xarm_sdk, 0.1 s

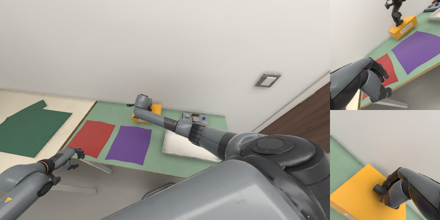R 662 -93 100, -1 0 -100, 91 -41 -1, 10, tips 17 34 123, 25 61 124, 6 61 125, -13 40 60. L 429 333 130, 0 0 -100, -90 43 0, 24, tips 17 -26 123, 25 -67 124, 6 -67 124, -13 -41 66. Base. Camera 122 -28 739, 59 -23 -78, -36 -93 0
right.set_servo_cartesian([662.5, -93.4, 100.3, -179.6, 0.2, 65.5])
right.set_gripper_position(88)
right.move_thumb(16.9, 34.3, 123.2)
right.move_index(24.8, 60.8, 124.2)
right.move_middle(5.6, 60.5, 124.7)
right.move_ring(-13.3, 40.4, 59.8)
left.set_servo_cartesian([428.9, 333.1, 130.4, 179.7, 0.1, -115.3])
left.set_gripper_position(215)
left.move_thumb(17.1, -26.2, 123.1)
left.move_index(25.4, -67.3, 124.3)
left.move_middle(5.6, -66.8, 124.3)
left.move_ring(-13.2, -40.7, 66.5)
base.move(0.0, 0.0, 0.0)

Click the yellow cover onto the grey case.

right.set_servo_cartesian([656.3, -103.7, 144.2, -179.6, 0.2, 65.6])
right.set_gripper_position(0)
right.move_thumb(20.9, 61.3, 112.1)
right.move_index(23.8, 48.1, 119.8)
right.move_middle(5.6, 46.5, 117.7)
right.move_ring(-13.2, 41.4, 57.5)
left.set_servo_cartesian([428.3, 333.1, 130.7, 179.8, 0.2, -115.3])
left.set_gripper_position(220)
left.move_thumb(17.1, -26.0, 123.1)
left.move_ring(-13.3, -40.6, 65.9)
